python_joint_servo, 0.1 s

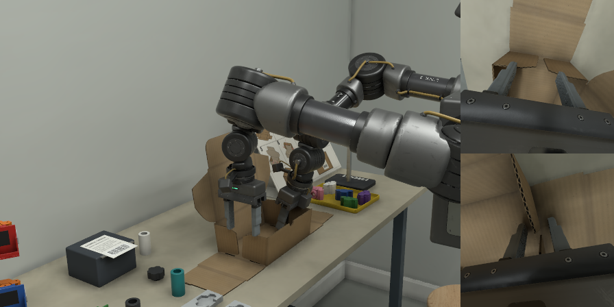R joints 101 6 -125 91 -55 -10 -5, 596 -84 20, 33 0 -94, 0 -100 0, 36. L joints 105 12 -117 82 -69 18 68, 581 135 89, -1 0 -100, 100 -3 -1, 67. Torso joints 674. Base. Camera -123 1111 607, 58 -77 -27, -80 -60 -3
right.servo_j([1.758, 0.104, -2.173, 1.596, -0.953, -0.166, -0.088])
right.gripper.move(0.036)
left.servo_j([1.829, 0.205, -2.038, 1.426, -1.202, 0.322, 1.184])
left.gripper.move(0.067)
torso.move(0.674)
base.move(0.000, 0.000, 0.000)

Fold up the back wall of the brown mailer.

right.servo_j([1.755, 0.101, -2.175, 1.590, -0.951, -0.167, -0.091])
left.servo_j([1.813, 0.199, -2.049, 1.393, -1.200, 0.347, 1.158])
left.gripper.move(0.052)
